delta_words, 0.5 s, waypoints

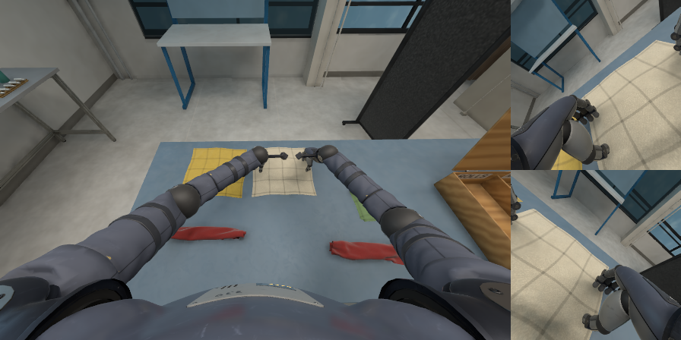R 255 683 527, -1 100 0, -3 0 100, 52, tips 15 14 125, 21 80 125, 4 80 125, -12 81 121, -28 83 109. L 24 682 520, 0 100 0, 2 0 -100, 52, tips 15 -13 125, 21 -80 125, 4 -80 126, -12 -81 122, -27 -82 109. Base. Head 0 54. Camera 715, 0 81 58, 100 0 0

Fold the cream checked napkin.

R down 20 tipaway 0 close 1t500499500i500500500m500501500r500500500l500500500 L down 22 tipaway 0 open 1t500501500i500500500m500501500r500500500 B500500499 E500500
